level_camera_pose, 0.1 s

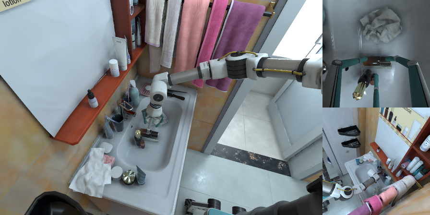R -14 814 565, -12 99 2, 73 10 -67, 65, tips 0 -39 200, 33 19 200, -34 20 200. Base. Camera 895, 5 75 66, 100 -6 0
R497703391488599502573510433065t500500500i500500500m500500500 B500500500

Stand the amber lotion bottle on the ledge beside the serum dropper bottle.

R495709391488599502573510433065
